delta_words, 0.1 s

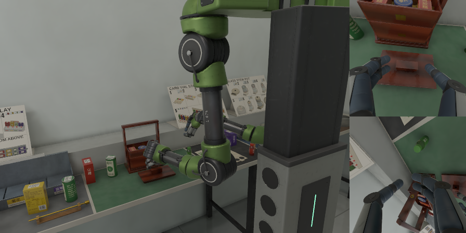R 50 477 1333, -47 75 46, 2 53 -85, 18, tips 0 -18 146, 12 17 147, -12 17 147. L -118 583 1155, -31 68 67, 90 0 43, 73, tips 0 46 145, 12 -44 147, -12 -44 146. Base. Camera 664, -1 27 96, 100 4 0

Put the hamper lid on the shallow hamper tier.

R right 71 down 9 away 28 tipaway 3 cw 4 tipright 1 close 1t500500500i500500500m500500500 L down 2 cw 1 open 1t500500500i500500500m500500500
